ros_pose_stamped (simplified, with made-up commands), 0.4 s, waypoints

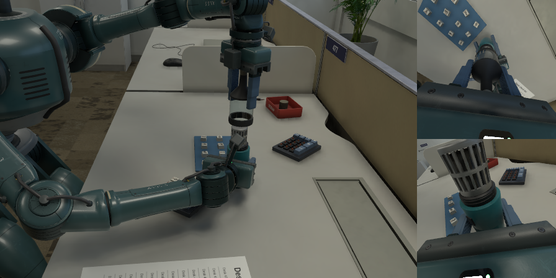R 571 66 55, 9 97 -22, 100 -10 0, 53. L 569 47 220, 0 0 -100, 77 -64 0, 52. Base. Camera 694 -758 528, -21 87 -45, 97 25 2
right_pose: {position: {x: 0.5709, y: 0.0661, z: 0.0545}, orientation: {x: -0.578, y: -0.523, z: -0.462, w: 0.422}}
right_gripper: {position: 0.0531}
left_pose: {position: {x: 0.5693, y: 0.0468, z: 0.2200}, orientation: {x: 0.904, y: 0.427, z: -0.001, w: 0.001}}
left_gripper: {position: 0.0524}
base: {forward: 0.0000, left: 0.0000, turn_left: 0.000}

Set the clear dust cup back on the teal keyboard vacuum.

right_pose: {position: {x: 0.5709, y: 0.0660, z: 0.0536}, orientation: {x: -0.579, y: -0.523, z: -0.463, w: 0.420}}
right_gripper: {position: 0.0435}
left_pose: {position: {x: 0.5681, y: 0.0465, z: 0.2027}, orientation: {x: 0.905, y: 0.425, z: -0.001, w: 0.001}}
left_gripper: {position: 0.0429}
base: {forward: 0.0002, left: 0.0003, turn_left: -0.001}
